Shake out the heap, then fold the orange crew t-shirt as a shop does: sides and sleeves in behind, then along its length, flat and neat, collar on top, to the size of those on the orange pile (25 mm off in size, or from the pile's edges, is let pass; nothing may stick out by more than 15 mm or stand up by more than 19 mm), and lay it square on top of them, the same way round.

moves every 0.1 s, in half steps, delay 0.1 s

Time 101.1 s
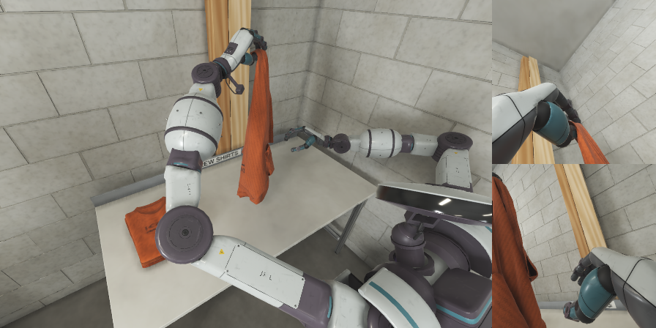C537 R559656501412542479458451577050t522523653i530593654m506593655e723630455 L509541469560526576484597480000t525451652i531431655m506435653e463606327

R481478513474496515500e467462508
R484480510476494513500e468464507
R484478507477492512500e469464505
R486480504477490512500e471464504
R489482501477488509500e469462503
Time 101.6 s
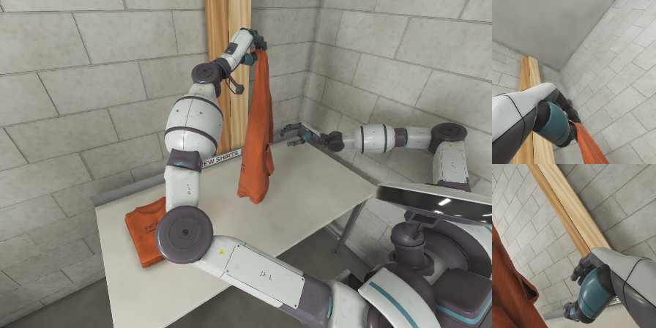C537 R554650504408524468461464584050t522523653i530593654m506593655e714621457 L509541469560526576484597480000t525451652i531431655m506435653e463606327

R490484499476488506500e469466503
R493484499479488503500e473468501
R494486498479488503500e474468499
R497486497480488502500
R498488496482488500500
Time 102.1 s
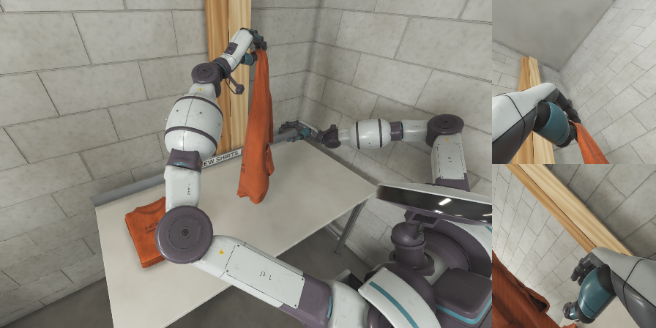C537 R551645504411510455453478586050t522523653i530593654m506593655e706612458 L509541469560526576484597480000t525451652i531431655m506435653e463606327

R500490497483488499500
R500492497484488497500
R501492496487490497500
R501494496487492497500
R501496498490492497500
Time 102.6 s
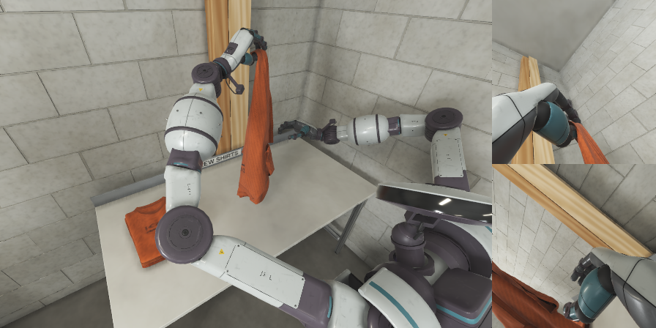C537 R551642502417503445445491583050t522523653i530593654m506593655e701605457 L509541469560526576484597480000t525451652i531431655m506435653e463606327

R501496498490494497500
R501498498493496496500
R501498498494496498500
R501498498
hold
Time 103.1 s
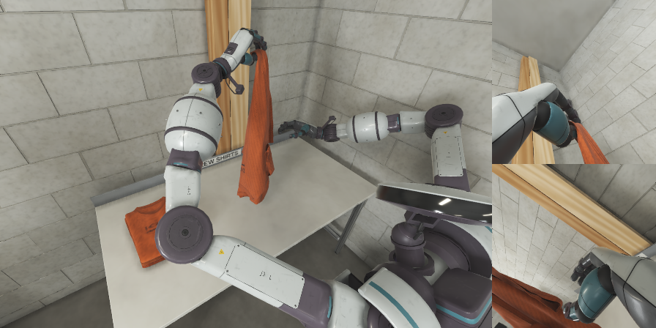C537 R552641502420500441441500580050t522523653i530593654m506593655e699601456 L509541469560526576484597480000t525451652i531431655m506435653e463606327

hold
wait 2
R489500491500502500500
R478500479500504500500t500501500i500499500m500499500
R468498467500506500500
R461496462500508500500t500502500m500498500
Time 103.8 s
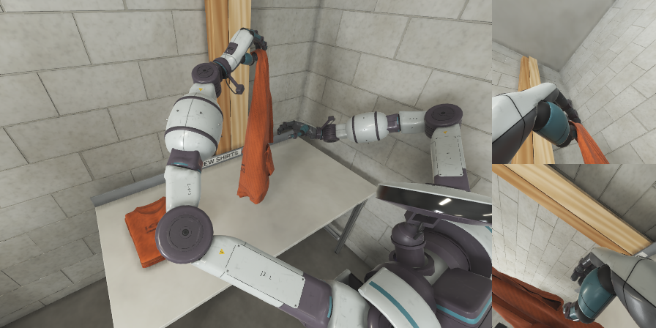C537 R550641500419500441441500581050t522523653i530593654m506593655e698601456 L509541469560526576484597480000t525451652i531431655m506435653e463606327

R458498459500508500500t500502500
R456500460499510502500t500506499i500497500m500498499
R456500462499510502500t500501500i500498500m500499500
R458500467500510500500t500502500m500498500
R458498469t500498500m500499500
